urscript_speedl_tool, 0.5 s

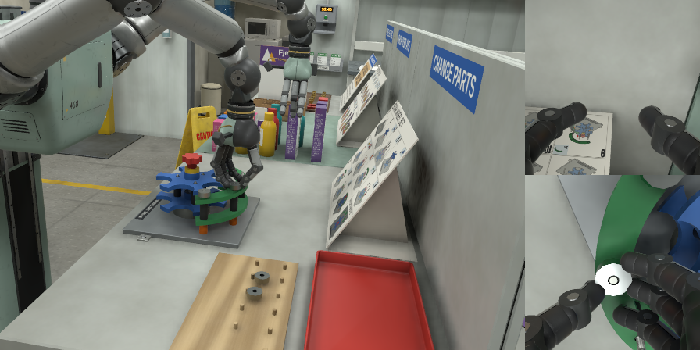R -34 380 1016, 0 100 0, -91 0 42, 15, tips 0 -15 143, 23 15 145, 0 18 146, -23 6 143. L 107 281 1349, 0 100 -1, 16 1 99, 41, tips 0 30 145, 23 -102 129, 0 -28 146, -23 -100 131. Base. Camera 495, 2 34 94, 100 -6 0

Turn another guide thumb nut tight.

speedl(in_tool([0.003, -0.009, 0.000, 0.01, 0.00, 1.14]), a=5) # right
rq_move(255) # right
set_thumb([0.000, 0.000, 0.000]) # right
set_index([0.000, 0.000, 0.000]) # right
set_middle([0.000, -0.002, -0.002]) # right
set_ring([0.000, 0.000, 0.000]) # right
speedl(in_tool([0.000, 0.000, 0.000, 0.00, 0.00, 0.00]), a=5) # left
rq_move(172) # left
set_thumb([0.000, 0.000, 0.000]) # left
set_index([0.000, 0.000, 0.000]) # left
set_middle([0.000, 0.000, 0.000]) # left
set_ring([0.000, 0.000, 0.000]) # left
set_base([0.000, 0.000, 0.000])
